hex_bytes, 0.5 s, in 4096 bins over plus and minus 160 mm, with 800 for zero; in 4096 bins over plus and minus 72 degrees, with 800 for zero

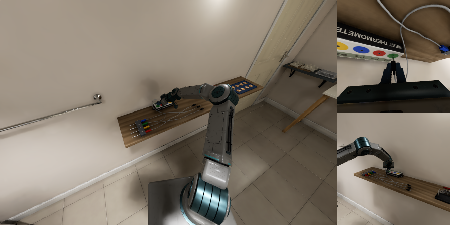R -87 612 734, -66 67 34, -46 0 -89, 11. Base. Camera 686, 0 70 71, 100 0 0

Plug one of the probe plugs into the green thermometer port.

88A802875800800800FFF800800800
